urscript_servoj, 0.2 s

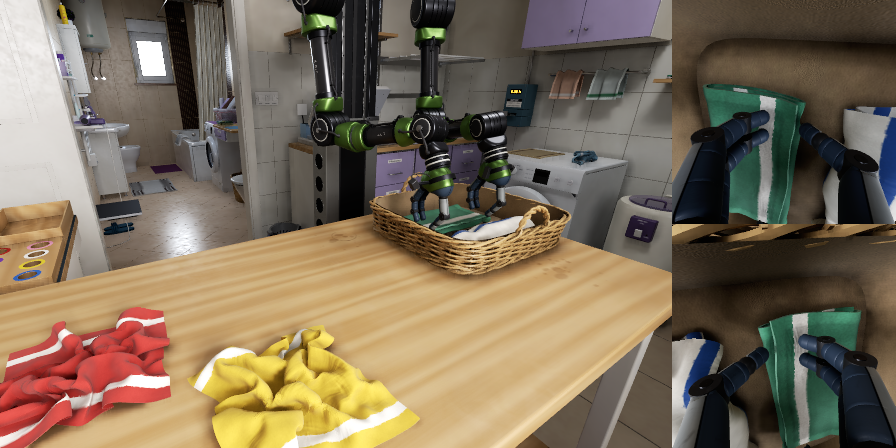R joints -16 2 99 -8 -73 -163, 483 -114 937, -20 0 -98, -98 1 20, 32, tips 0 -25 145, 12 24 147, -12 24 147. L joints -17 3 98 -8 -73 -163, 487 104 937, -20 0 -98, 98 -1 -20, 32, tips 0 25 146, 12 -24 147, -12 -24 147. Torso joints 778. Base. Camera 1113 -761 1263, -81 47 -36, 50 86 0
servoj([-0.2762, 0.0283, 1.7245, -0.1404, -1.2762, -2.8456]) # right
rq_move(189) # right
set_thumb([0.000, -0.025, 0.145]) # right
set_index([0.012, 0.024, 0.147]) # right
set_middle([-0.012, 0.024, 0.147]) # right
servoj([-0.2971, 0.0460, 1.7043, -0.1405, -1.2756, -2.8456]) # left
rq_move(189) # left
set_thumb([0.000, 0.025, 0.146]) # left
set_index([0.012, -0.024, 0.147]) # left
set_middle([-0.012, -0.024, 0.147]) # left
set_torso([0.778])
set_base([0.000, 0.000, 0.0000])

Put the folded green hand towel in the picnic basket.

servoj([-0.2848, 0.0078, 1.7872, -0.1814, -1.2905, -2.7826]) # right
rq_move(175) # right
set_thumb([0.000, -0.029, 0.145]) # right
set_index([0.012, 0.028, 0.147]) # right
set_middle([-0.012, 0.028, 0.147]) # right
servoj([-0.2975, 0.0458, 1.7051, -0.1405, -1.2768, -2.8455]) # left
rq_move(190) # left
set_base([0.000, 0.000, 0.0001])
